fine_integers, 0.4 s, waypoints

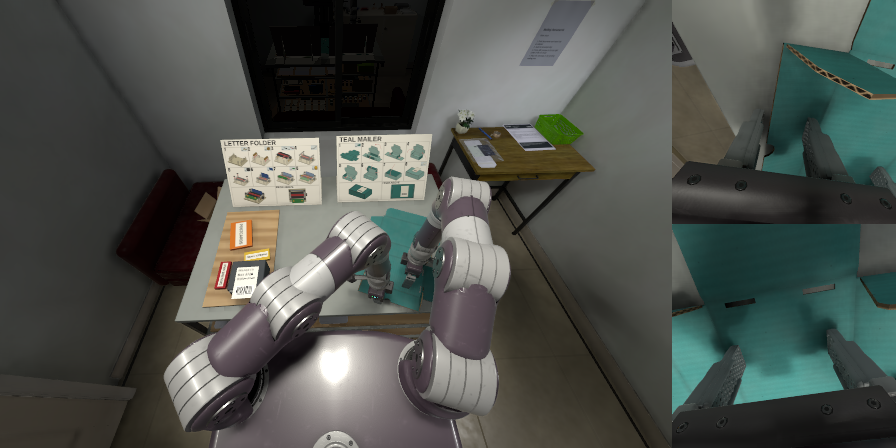R 415 -294 15, 0 0 -100, -93 36 0, 91. L 337 -171 22, 4 -17 -98, 92 -37 10, 44. Base. Camera 13 -3 868, 61 -2 -79, -4 -100 0
41540,-29424,1475,-17724,25916,19,9070,33718,-17140,2189,24718,16625,-963,4408,0,0,0

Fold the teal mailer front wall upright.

41385,-29378,419,-17771,25904,101,9120,34876,-17695,2201,24737,16637,-975,4408,2,0,-1
